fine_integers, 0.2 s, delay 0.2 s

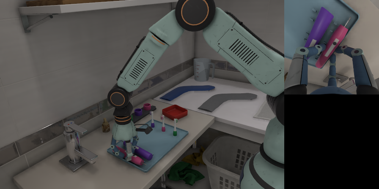R 443 225 28, 0 0 -100, 0 100 0, 24, tips 0 -26 145, 13 12 142, -13 12 142. Base. Camera -75 696 573, 61 -69 -39, -76 -65 -6
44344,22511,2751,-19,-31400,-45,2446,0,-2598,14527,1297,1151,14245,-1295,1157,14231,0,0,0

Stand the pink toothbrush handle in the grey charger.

44408,22507,5921,-21,-31405,-49,871,0,-1408,14123,831,484,13924,-838,492,13911,-11,9,0
